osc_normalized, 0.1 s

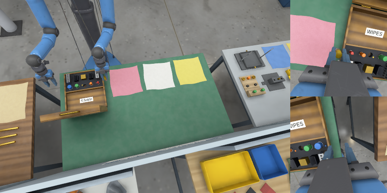R 503 -280 120, 26 1 -96, 2 -100 0, 40. L 512 100 120, 34 1 -94, 2 -100 -1, 21. Base. Camera 1067 225 1166, -32 13 -94, 19 98 7

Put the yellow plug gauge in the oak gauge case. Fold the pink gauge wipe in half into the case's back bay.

[-0.003, -0.005, 0.003, -0.005, 0.011, 0.003, 0.15, -0.004, -0.117, 0.001, 0.000, 0.000, 0.000, 1.00, 0.000, 0.000, 0.000]
